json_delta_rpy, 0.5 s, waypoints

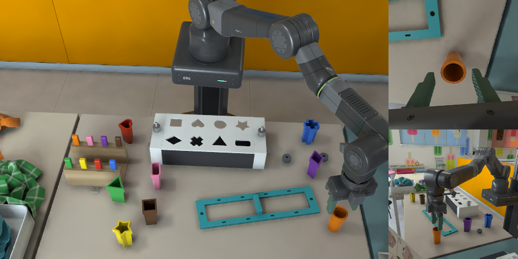R 707 414 104, -1 0 -100, -28 96 0, 56. Base. Camera 1396 104 1125, -67 -8 -74, -11 99 0

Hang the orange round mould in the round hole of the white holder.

{"arm": {"position": {"x": 1.6, "y": 0.0, "z": -27.7}, "rotation": {"roll": -0.1, "pitch": -0.2, "yaw": 5.6}}, "base": {"forward": -0.2, "left": 0.1, "turn_left": 0.0}}
